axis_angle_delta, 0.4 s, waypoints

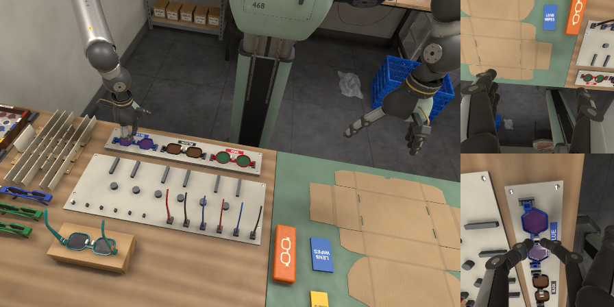R 384 -415 48, 1 0 -100, -100 1 -1, 9, tips 0 -15 144, 23 102 129, 0 12 146, -23 102 129. L 486 290 327, 0 0 -100, 0 -100 0, 126, tips 0 76 145, 23 -74 147, 0 -74 147, -23 -74 147. Base. Camera 991 -34 815, -61 -4 -79, -16 98 8

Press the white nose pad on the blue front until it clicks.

right position: 0.0 0.0 0.0; gripper: 0.0; thumb: 0.0 0.6 0.0; index: 0.0 0.0 0.0; middle: 0.0 -0.7 0.0; ring: 0.0 0.0 0.0
left position: 0.0 0.0 0.0; rotation: -0.99 -0.11 0.10 0.1
base: 0.0 0.0 0.0
